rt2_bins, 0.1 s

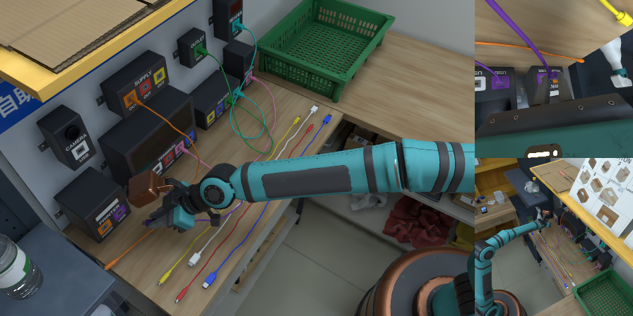R 933 273 75, 69 35 -64, -46 89 -1, 16. Camera 551 615 906, 26 -57 -78, -91 -42 0

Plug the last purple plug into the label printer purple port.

0 128 129 132 128 128 117 255
